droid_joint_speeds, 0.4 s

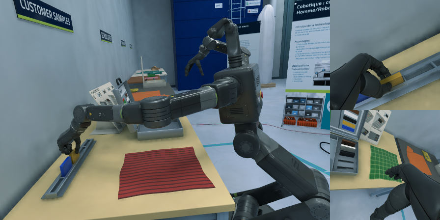R joints -8 110 59 130 -78 85 -124, 361 -270 1094, 0 0 -100, 100 0 0, 96, tips 15 -12 123, 21 106 124, 4 106 125, -13 107 122, -28 104 102. L joints 94 65 -90 64 80 -48 39, 629 543 859, 14 -22 -97, -85 -53 0, 8, tips 15 -34 124, 24 -57 126, 6 -58 125, -10 -40 65, -21 -39 59. Torso joints 200. Base. Camera -142 1075 1245, 47 -84 -26, -88 -47 -7

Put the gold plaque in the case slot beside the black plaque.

[-0.01, 0.00, -0.01, 0.01, -0.01, -0.01, 0.00, 0.00, 0.000, 0.000, 0.000, 0.000, 0.000, 0.000, 0.000, 0.000, 0.000, 0.000, 0.000, 0.000, 0.000, 0.000, 0.000, 0.25, 0.03, 0.02, 0.08, -0.01, -0.28, 0.00, 1.00, 0.001, -0.011, -0.003, -0.003, 0.008, -0.004, -0.002, 0.009, -0.004, 0.000, 0.000, -0.005, 0.003, -0.001, -0.007, 0.005, 0.000, 0.000, 0.000]
